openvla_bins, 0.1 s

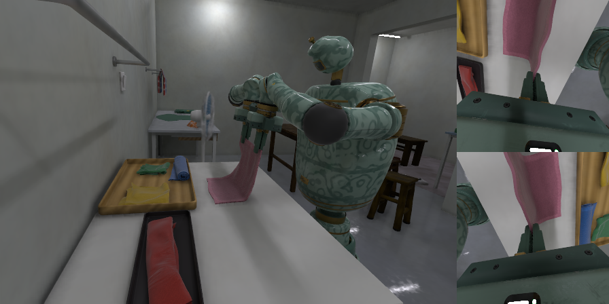R 64 -46 956, -18 96 19, -96 -13 -26, 4. L 101 -8 820, -18 95 25, 96 11 27, 3. Base. Camera 386, 6 -96 -26

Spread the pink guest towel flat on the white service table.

134 135 132 129 130 123 12 134 135 131 129 130 123 11 128 128 128
